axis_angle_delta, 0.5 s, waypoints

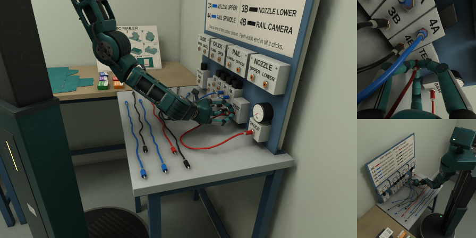R 405 -400 64, 78 -61 -17, -47 -74 49, 6, tips 0 -12 151, 9 5 151, -10 6 152. Base. Camera -360 -697 444, 73 50 -46, 57 -82 2

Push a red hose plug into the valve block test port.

position: 0.0 0.0 0.1; rotation: -0.34 -0.94 0.10 0.1; gripper: 1.2; thumb: 0.0 -0.3 0.0; index: 0.2 0.2 0.0; middle: -0.3 0.2 0.0
base: 0.0 0.0 0.0
